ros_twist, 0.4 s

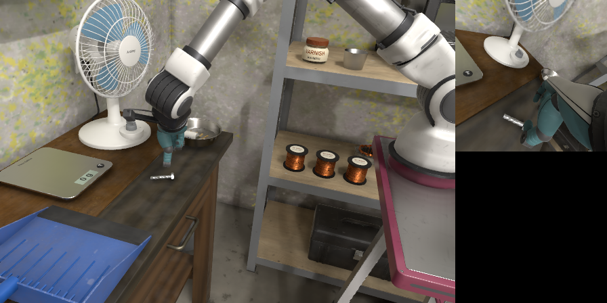R 861 19 813, 0 0 -100, 36 -93 0, 27, tips 16 17 108, 16 76 108, 6 44 74, -10 40 67. Camera 535 692 1250, 22 -85 -48, -95 -29 7

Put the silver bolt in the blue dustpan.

twist: {linear: {x: 0.002, y: 0.029, z: -0.056}, angular: {x: 0.02, y: -0.01, z: 0.14}}
gripper: {position: 0.013}
thumb: {thumb_x: 0.000, thumb_y: 0.005, thumb_z: -0.001}
index: {index_x: 0.002, index_y: -0.013, index_z: -0.001}
middle: {middle_x: 0.001, middle_y: -0.001, middle_z: -0.003}
ring: {ring_x: 0.000, ring_y: 0.000, ring_z: 0.000}
